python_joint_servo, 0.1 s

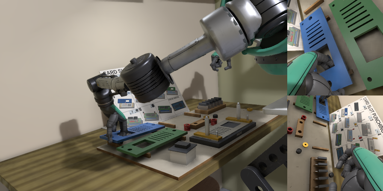R joints 39 50 -4 78 81 -97 -59, 502 -410 1008, 0 0 -100, 50 87 -1, 19, tips 17 24 106, 17 71 107, 6 44 74, -10 40 66, -21 39 59. L joints 60 33 -57 59 75 -79 -64, 562 248 843, -6 34 -94, -16 93 34, 35, tips 16 -24 123, 23 -76 125, 6 -72 124, -10 -40 61, -21 -40 55. Torso joints 305. Base. Camera -220 815 1178, 72 -67 -18, -69 -72 -9
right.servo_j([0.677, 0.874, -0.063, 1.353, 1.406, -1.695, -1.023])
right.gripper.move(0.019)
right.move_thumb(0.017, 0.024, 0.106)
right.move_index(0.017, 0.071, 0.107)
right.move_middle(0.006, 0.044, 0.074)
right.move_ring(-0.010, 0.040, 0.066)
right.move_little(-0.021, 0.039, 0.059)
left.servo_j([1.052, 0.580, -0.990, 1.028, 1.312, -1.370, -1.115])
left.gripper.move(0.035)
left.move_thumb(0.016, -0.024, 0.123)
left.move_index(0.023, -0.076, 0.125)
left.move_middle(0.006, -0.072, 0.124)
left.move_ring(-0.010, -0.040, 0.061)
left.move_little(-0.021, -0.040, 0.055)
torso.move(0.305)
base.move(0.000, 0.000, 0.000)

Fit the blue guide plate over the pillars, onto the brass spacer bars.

right.servo_j([0.676, 0.874, -0.063, 1.354, 1.406, -1.695, -1.023])
right.move_thumb(0.017, 0.023, 0.106)
right.move_ring(-0.010, 0.040, 0.065)
right.move_little(-0.022, 0.040, 0.059)
left.servo_j([1.105, 0.551, -1.052, 1.033, 1.223, -1.429, -1.038])
left.gripper.move(0.017)
left.move_thumb(0.016, -0.037, 0.121)
left.move_index(0.023, -0.064, 0.123)
left.move_middle(0.006, -0.067, 0.123)
left.move_ring(-0.010, -0.041, 0.058)
left.move_little(-0.021, -0.040, 0.053)
